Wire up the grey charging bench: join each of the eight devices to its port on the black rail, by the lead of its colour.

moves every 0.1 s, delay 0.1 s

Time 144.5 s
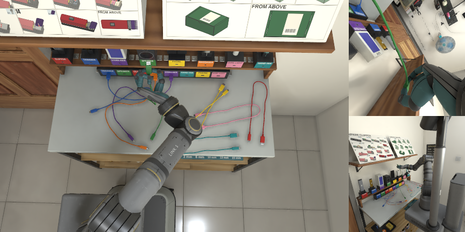C573 R480686346494486599400499494006t514526591i516551592m505538553e471652243

R475563528479497500500
R471563524478498500500
R467563518477499500500
R465563514477499500500
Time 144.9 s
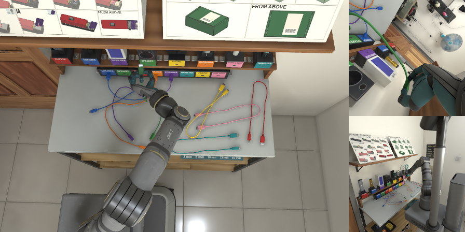C573 R469711355492514599400497492006t514526591i516551592m505538553e475658252

R464563512478500499500
R465563512478501499500e501517525
R467564514478502499500
R471565517478502498500
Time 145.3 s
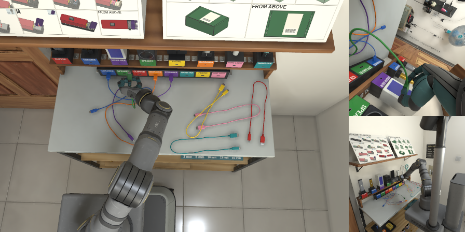C573 R455736360492542590400495494006t514526591i516551592m505538553e476664262

R474566520478503497500
R477566523478504497500
R482563524480504497500
R486558523483504497500
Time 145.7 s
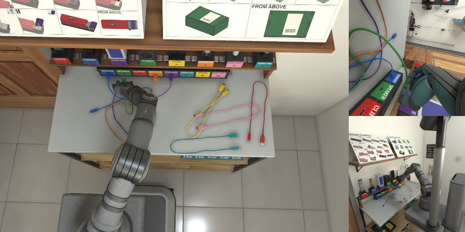C573 R447763368498566575400498499006t514526591i516551592m505538553e471678277

R489547519487504498500
R492534514491503499500
R496519508496502499500
hold
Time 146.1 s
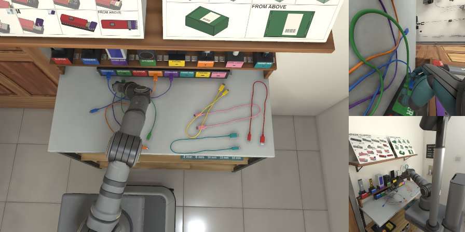C573 R443778373502575566400500502006t514526591i516551592m505538553e465689285

hold
R500499500
hold
R500499500
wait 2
